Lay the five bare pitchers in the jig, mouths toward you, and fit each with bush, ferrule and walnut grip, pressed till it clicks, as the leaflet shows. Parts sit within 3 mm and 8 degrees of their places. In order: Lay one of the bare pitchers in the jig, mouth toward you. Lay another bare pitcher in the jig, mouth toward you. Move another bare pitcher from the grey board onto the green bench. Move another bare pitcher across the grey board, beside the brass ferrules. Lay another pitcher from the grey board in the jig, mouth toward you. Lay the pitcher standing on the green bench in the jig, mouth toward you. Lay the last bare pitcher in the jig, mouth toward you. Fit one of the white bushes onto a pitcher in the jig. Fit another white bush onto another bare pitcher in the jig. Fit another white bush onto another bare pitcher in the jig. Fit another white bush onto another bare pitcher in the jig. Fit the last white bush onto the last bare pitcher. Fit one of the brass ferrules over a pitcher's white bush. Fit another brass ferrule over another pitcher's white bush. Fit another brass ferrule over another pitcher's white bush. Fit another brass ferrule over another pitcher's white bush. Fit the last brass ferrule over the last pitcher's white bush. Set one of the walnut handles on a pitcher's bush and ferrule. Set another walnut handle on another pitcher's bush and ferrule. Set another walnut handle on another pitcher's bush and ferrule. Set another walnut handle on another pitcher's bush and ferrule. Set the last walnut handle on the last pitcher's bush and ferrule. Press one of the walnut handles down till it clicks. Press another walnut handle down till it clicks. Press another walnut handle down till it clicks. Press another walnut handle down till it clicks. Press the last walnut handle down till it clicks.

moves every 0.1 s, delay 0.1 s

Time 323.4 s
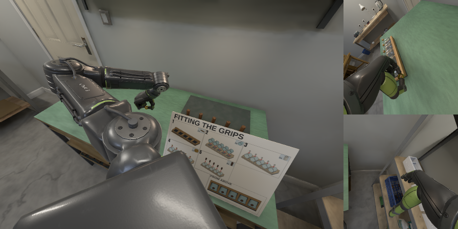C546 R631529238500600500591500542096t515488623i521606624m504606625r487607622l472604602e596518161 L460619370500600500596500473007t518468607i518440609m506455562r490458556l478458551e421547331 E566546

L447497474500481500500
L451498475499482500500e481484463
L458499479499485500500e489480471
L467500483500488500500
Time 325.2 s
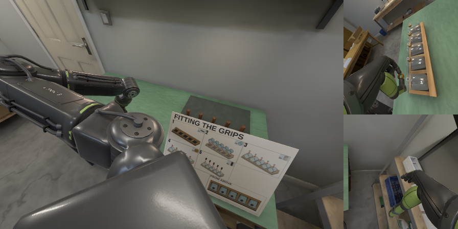C546 R631529238500600500591500542096t515488623i521606624m504606625r487607622l472604602e597519161 L433621357500600500600500506007t518468607i518440608m506455562r490457556l478458551e412538312 E566546

L501499499
hold
hold
L500500499498500502500
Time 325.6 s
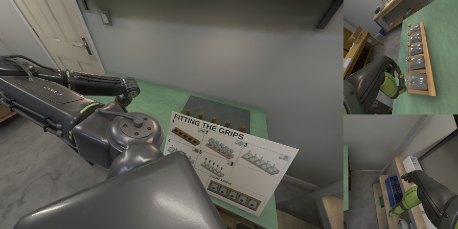C546 R631529238500600500591500542096t515488623i521606624m504606625r487607622l472604602e597519161 L434621357500600500600500506007t518468607i518440608m506455562r490457556l478458551e412538312 E566546

L501501500495500505500
L502503501493500508500
L503505501491500509500
L503505501491500509500
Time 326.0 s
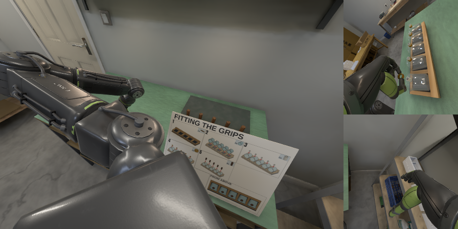C546 R631529238500600500591500542096t515488623i521606624m504606625r487607622l472604602e597519161 L434623357490599490599511505007t518468607i518440608m506455562r490457556l478458551e416539321 E566546

L502504501493500508500
L501504499495500505500e512498517
L501505498496500504500e512495515
L501506499
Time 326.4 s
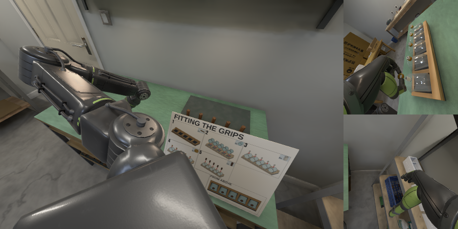C546 R631529238500600500591500542096t515488623i521606624m504606625r487607622l472604602e596518161 L434625357481596481598521504007t518468607i518440608m506455562r490457556l478458551e422538329 E566546

L501506500
L500504500
L500501499
hold
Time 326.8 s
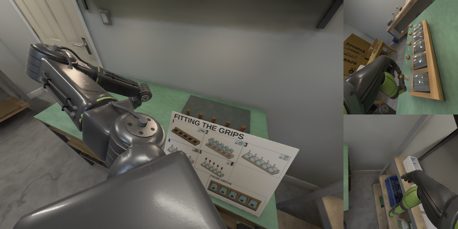C546 R631529238500600500591500542096t515488623i521606624m504606625r487607622l472604602e596518161 L434627357480596481598521504007t518468607i518440608m506455562r490457556l478458551e423539331 E566546

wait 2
L500500500
L501502501
L501503501
L500502499
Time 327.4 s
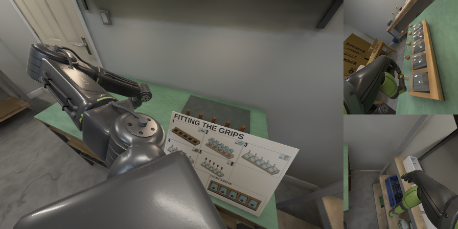C546 R631529238500600500591500542096t515488623i521606624m504606625r487607622l472604602e596518161 L434628358480596481598521504007t518468607i518440608m506455562r490457556l478458551e424539332 E566546

L498501497501500499500
L497501496503500497500
L497502496506500495500
L498502497508500493500
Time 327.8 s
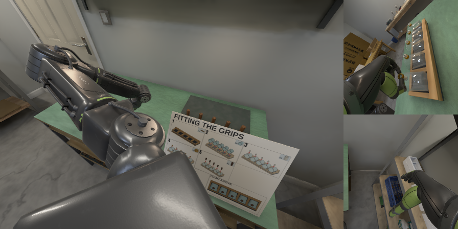C546 R631529238500600500591500542096t515488623i521606624m504606625r487607622l472604602e596518161 L433629357483597484598518504007t518468607i518440608m506455562r490457556l478458551e421538329 E566546

L499501498509500492500
L500501498508500493500
L500501498507500494500
L500501499505500495500
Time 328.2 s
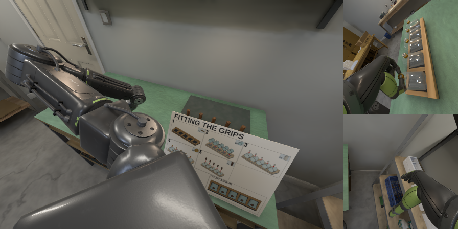C546 R631529238500600500591500542096t515488623i521606624m504606625r487607622l472604602e597518161 L433631357494600496600507506007t517468607i518440608m506455562r490457556l478458551e417537322 E566546

L500501500503500497500
hold
L501499499
hold
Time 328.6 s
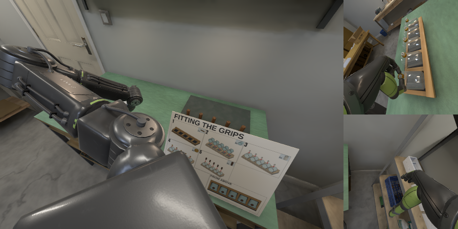C546 R631529238500600500591500542096t515488623i521606624m504606625r487607622l472604602e596518161 L433631357497600500600503506007t517468607i518440608m506455562r490457556l478458551e416537321 E566546

hold
L500501499
L500503500
L500504500
L500504499
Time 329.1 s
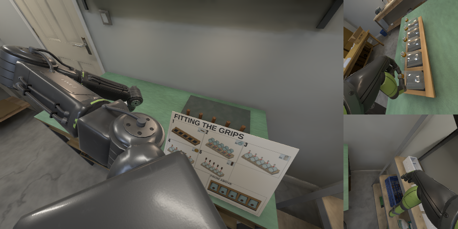C546 R631529238500600500591500542096t515488623i521606624m504606625r487607622l472604602e596518161 L433632358497600500600503506007t517468607i518440608m506455562r490457556l478458551e417537322 E566546

L500503499
L500501499t500497498i501505497
L500500499t500499499i500502499
Lt500501500i500499500
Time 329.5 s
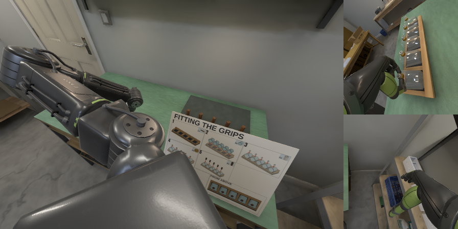C546 R631529238500600500591500542096t515488623i521606624m504606625r487607622l472604602e596518161 L433634357497600500600503506007t518468606i518439608m506455562r490457556l478458551e417538322 E566546

Lt500504501i500497500
Lt499506501i499495500
Lt499509501i499491500m500501505r500502503l501502502
Lt499504499i499494499m500502507r500501503l500501503
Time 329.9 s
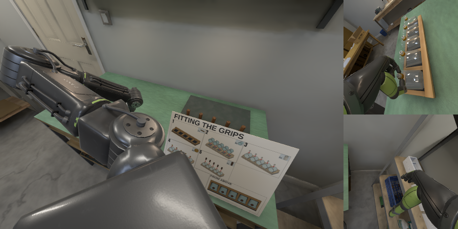C546 R631529238500600500591500542096t515488623i521606624m504606625r487607622l472604602e596518161 L433634357497600500600503506014t517473607i517435608m506455562r490457556l478458551e417538322 E566546

Lt500501499m500501508r500502507l501502506
Lm500500506r500500504
Li500501500m500500505r500500504l500500503
Lt500499500r500500502l500500502
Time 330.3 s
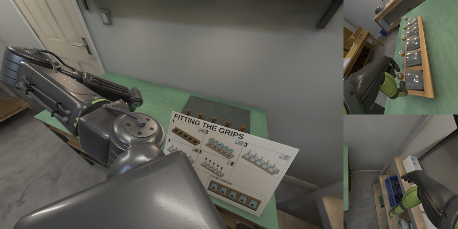C546 R631529238500600500591500542096t515488623i521606624m504606625r487607622l472604602e596518161 L433634357497600500600503506018t517476606i517430607m506456572r490459563l479461557e417538322 E566546

Lr500500502l500500502
hold
L500497499r500501501
L500486499r500501501e495497491
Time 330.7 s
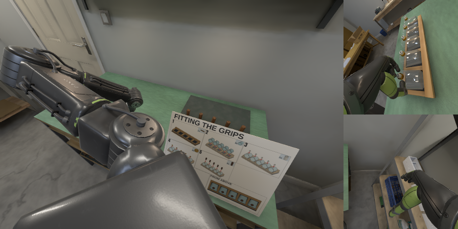C546 R631529238500600500591500542096t515488623i521606624m504606625r487607622l472604602e596518161 L433634357497600500600503506017t517475606i517431607m506457574r490459565l478461559e417538322 E566546

L500474499
L500464498
L500458498
L500458499
